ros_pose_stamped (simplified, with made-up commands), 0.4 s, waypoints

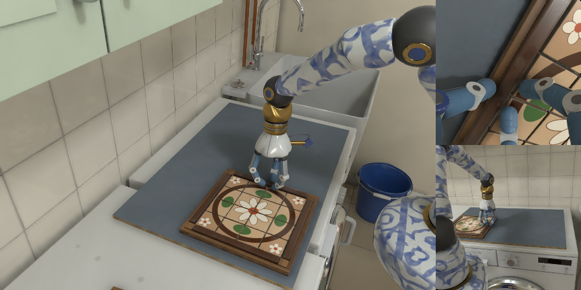R 506 31 43, -5 11 -99, 1 99 11, 25, tips 0 -22 147, 18 10 147, -16 10 146. Base. Camera 307 768 651, 36 -75 -55, -90 -44 2
pose: {position: {x: 0.5056, y: 0.0310, z: 0.0429}, orientation: {x: -0.003, y: -0.998, z: -0.053, w: 0.024}}
gripper: {position: 0.0248}
thumb: {thumb_x: 0.0000, thumb_y: -0.0223, thumb_z: 0.1467}
index: {index_x: 0.0176, index_y: 0.0102, index_z: 0.1466}
middle: {middle_x: -0.0159, middle_y: 0.0097, middle_z: 0.1458}
base: {forward: 0.0000, left: 0.0000, turn_left: 0.000}

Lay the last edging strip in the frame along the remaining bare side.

pose: {position: {x: 0.5056, y: 0.0312, z: 0.0520}, orientation: {x: 0.020, y: -0.998, z: -0.051, w: 0.024}}
gripper: {position: 0.0377}
thumb: {thumb_x: 0.0000, thumb_y: -0.0259, thumb_z: 0.1468}
index: {index_x: 0.0221, index_y: 0.0124, index_z: 0.1461}
middle: {middle_x: -0.0250, middle_y: 0.0143, middle_z: 0.1470}
